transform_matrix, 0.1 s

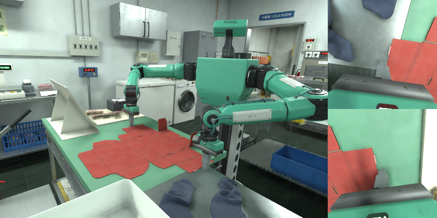R 528 -359 12, 0 0 -100, -16 -99 0, 0. L 626 218 12, 0 0 -100, -17 -99 0, 0. Base. Camera 1260 537 427, -73 -63 -26, -66 75 4
right matrix: 0.986 -0.165 0.004 0.528 -0.165 -0.986 0.003 -0.359 0.004 -0.003 -1.000 0.012; gripper: 0.000
left matrix: 0.986 -0.169 -0.003 0.626 -0.169 -0.986 0.001 0.218 -0.003 0.000 -1.000 0.012; gripper: 0.000
base: 0.000 0.000 0.000

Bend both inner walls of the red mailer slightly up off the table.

right matrix: 0.986 -0.164 0.006 0.528 -0.164 -0.986 0.005 -0.350 0.005 -0.006 -1.000 0.010
left matrix: 0.986 -0.169 0.000 0.624 -0.169 -0.986 -0.001 0.210 0.000 0.001 -1.000 0.011
